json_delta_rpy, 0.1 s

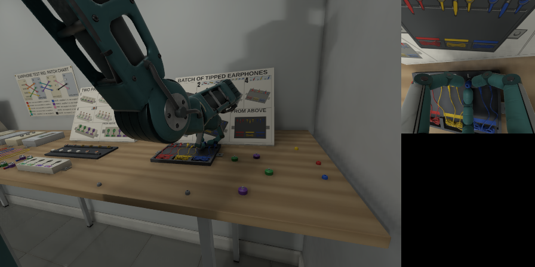R 338 438 15, -6 36 -93, 34 -87 -36, 17, tips 0 -17 136, 14 8 136, -15 8 136. Base. Camera 195 -172 255, 20 93 -30, 97 -24 -10

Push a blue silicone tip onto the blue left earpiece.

{}
